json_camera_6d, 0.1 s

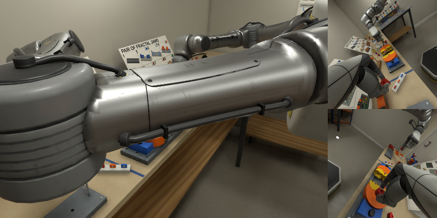R 41 -25 968, 0 90 45, -55 37 -75, 8, tips 16 32 134, 17 65 136, 7 48 69, -11 46 61. L -203 52 675, 1 89 45, -44 41 -80, 8, tips 16 -33 134, 17 -65 136, 7 -48 68, -11 -46 61. Base. Camera 533, 0 -89 -45
{"right": {"position": [0.041, -0.025, 0.968], "rotation": [0.836, 0.242, -0.493, -0.549, 0.374, -0.748], "gripper": 0.008, "thumb": [0.016, 0.032, 0.134], "index": [0.017, 0.065, 0.136], "middle": [0.007, 0.048, 0.069], "ring": [-0.011, 0.046, 0.061]}, "left": {"position": [-0.203, 0.052, 0.675], "rotation": [0.899, 0.194, -0.392, -0.437, 0.410, -0.800], "gripper": 0.008, "thumb": [0.016, -0.033, 0.134], "index": [0.017, -0.065, 0.136], "middle": [0.007, -0.048, 0.068], "ring": [-0.011, -0.046, 0.061]}, "base": [0.000, 0.000, 0.000]}

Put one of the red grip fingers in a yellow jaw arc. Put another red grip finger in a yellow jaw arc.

{"right": {"position": [0.018, -0.004, 0.938], "rotation": [0.845, 0.237, -0.480, -0.535, 0.370, -0.759], "gripper": 0.000, "thumb": [0.016, 0.042, 0.132], "index": [0.018, 0.056, 0.134], "middle": [0.007, 0.048, 0.069], "ring": [-0.011, 0.045, 0.062]}, "left": {"position": [-0.203, 0.052, 0.675], "rotation": [0.899, 0.193, -0.392, -0.437, 0.410, -0.800], "gripper": 0.000, "thumb": [0.014, -0.041, 0.132], "index": [0.018, -0.058, 0.134], "middle": [0.007, -0.048, 0.069], "ring": [-0.011, -0.045, 0.061]}, "base": [0.000, 0.000, 0.000]}
